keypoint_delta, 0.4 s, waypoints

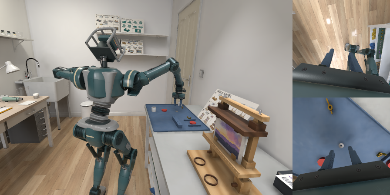R 314 445 1315, 0 100 0, 78 0 -63, 44. L -513 347 1449, 0 100 -1, 95 0 -32, 46. Base. Camera 514, 1 28 96, 100 -3 0

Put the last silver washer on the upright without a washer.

R497552499 L500500500 B500500500
